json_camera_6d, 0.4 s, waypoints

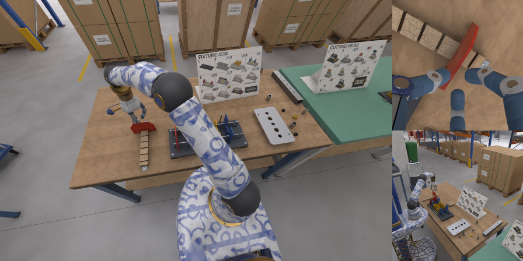R -299 -62 741, 0 56 83, -17 -82 55, 21, tips 0 -19 147, 16 9 146, -16 10 146. Base. Camera 714, 0 -55 -83
{"arm": {"position": [-0.299, -0.062, 0.741], "rotation": [-0.986, 0.142, -0.091, -0.169, -0.818, 0.550], "gripper": 0.021, "thumb": [0.000, -0.019, 0.147], "index": [0.016, 0.009, 0.146], "middle": [-0.016, 0.010, 0.146]}, "base": [0.000, 0.000, 0.000]}

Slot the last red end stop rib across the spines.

{"arm": {"position": [-0.297, -0.037, 0.781], "rotation": [-0.985, 0.143, -0.091, -0.170, -0.823, 0.542], "gripper": 0.022, "thumb": [0.000, -0.019, 0.147], "index": [0.016, 0.009, 0.146], "middle": [-0.016, 0.009, 0.146]}, "base": [0.000, 0.000, 0.000]}
